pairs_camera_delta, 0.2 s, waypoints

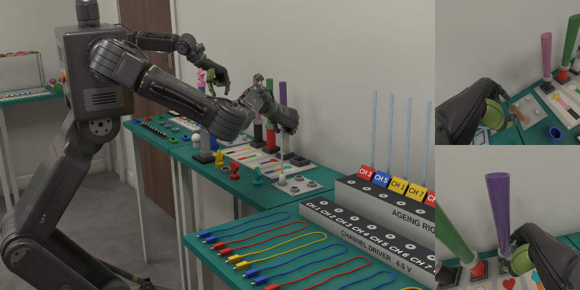R 227 -52 1727, 4 58 81, 100 -5 -1, 18, tips 14 24 124, 15 70 125, 7 43 73, -10 40 65, -21 39 58. L 10 -201 1952, 14 98 12, -91 18 -38, 21, tips 15 -21 125, 16 -71 126, 6 -43 75, -10 -40 66, -21 -39 60. Base. Camera 1352, -6 -95 -31

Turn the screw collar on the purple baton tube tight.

R: position x=+1 y=-2 z=+1 rotation rx=+1.7 ry=+25.4 rz=+7.8 grip=-15 thumb thumb_x=+1 thumb_y=+13 thumb_z=-3 index index_x=+2 index_y=-13 index_z=-3 middle middle_x=+0 middle_y=+0 middle_z=-3 ring ring_x=+0 ring_y=+0 ring_z=-3 little little_x=+1 little_y=+1 little_z=-2 | L: position x=+0 y=+0 z=+0 thumb thumb_x=+0 thumb_y=+0 thumb_z=+0 index index_x=+0 index_y=+0 index_z=+0 middle middle_x=+0 middle_y=+0 middle_z=+0 ring ring_x=+0 ring_y=+0 ring_z=+0 little little_x=+0 little_y=+0 little_z=+0 | base forward=+0 left=+0 turn_left=+0.0
